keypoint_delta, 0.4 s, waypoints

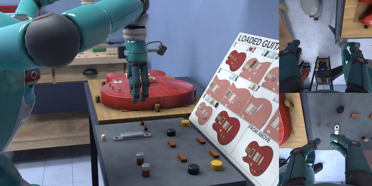R -9 253 823, 2 100 0, 29 -1 -96, 25, tips 0 -22 146, 12 21 147, -12 21 147. L -224 183 1460, 0 100 0, 13 0 -99, 126, tips 0 75 145, 12 -74 147, -12 -74 147. Base. Camera 1209, 0 29 96, 100 0 0

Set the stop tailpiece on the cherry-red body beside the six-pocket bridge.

R493531451494501505495501496t500500500i500501501m500500500 L500500500 B500500500
